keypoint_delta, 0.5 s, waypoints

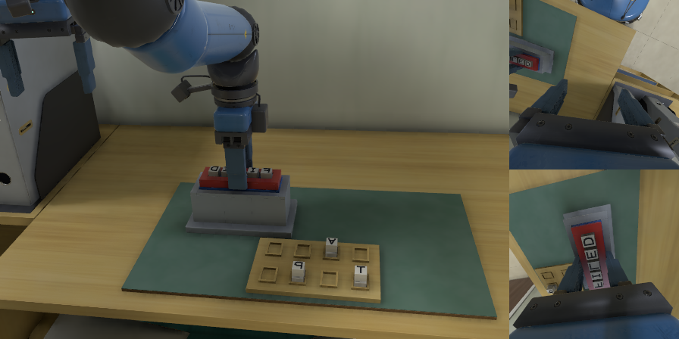R -42 427 776, 0 100 0, 16 0 99, 42. L -301 259 759, 0 100 0, -100 0 0, 94. Camera 518, -2 48 88, 100 5 0

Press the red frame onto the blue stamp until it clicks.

R500501500497501480504501521 L500500500
